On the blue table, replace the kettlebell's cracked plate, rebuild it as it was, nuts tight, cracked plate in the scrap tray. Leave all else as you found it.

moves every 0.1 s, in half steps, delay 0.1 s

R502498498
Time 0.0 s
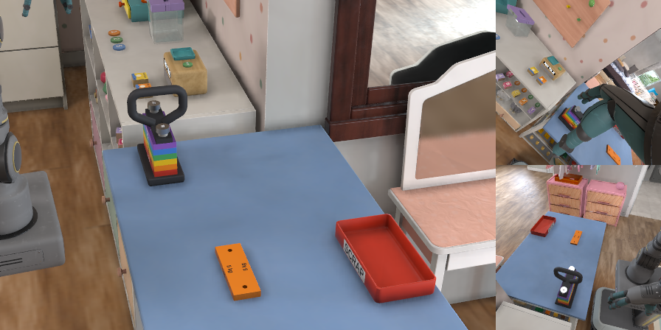C531 R383676714500600500594500533081t513490603i520589604m505590605e371654629

hold
Ri501500500
Rm501500500
Ri502500500m502500500
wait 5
R504496498
R504484498e500484500
R504468498e500466500
R502448498e500450500
R502434498e500446504
R502432500e500446506
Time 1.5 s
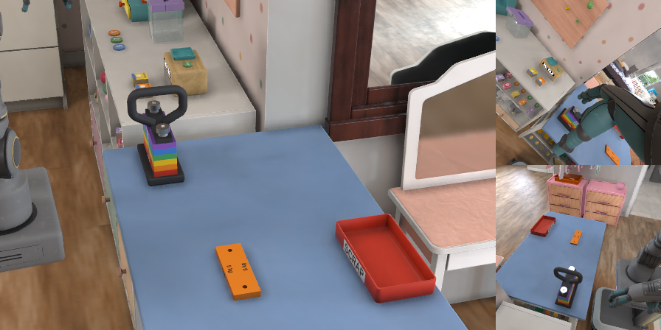C531 R384672714500600500595500533081t513490603i520589604m505590605e371650629

R502438500e500446504
R502442498e500446502
R502444498e500446500
R502444498e500446500
R502448498e500444498
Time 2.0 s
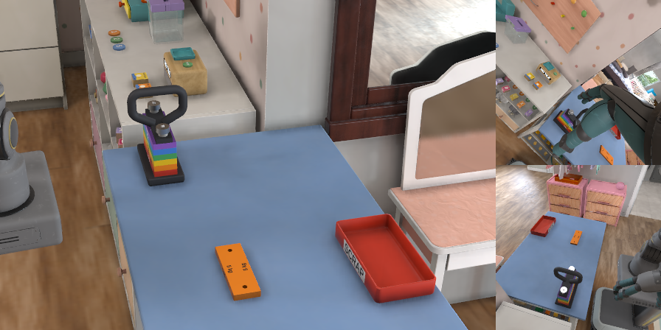C531 R383659714500600500594500533081t513490603i520589604m505590605e371639630

R502446498e500444498
R502452498e500444496
R504462498e500450494
hold
hold
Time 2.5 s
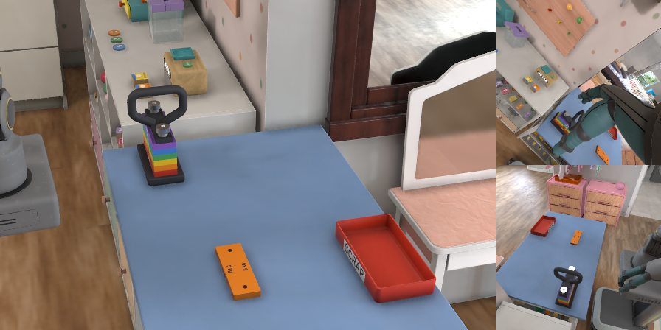C531 R383649714500600500595500533081t513490603i520589604m505590605e371628629

hold
hold
B499498499
B493490495
B484478488
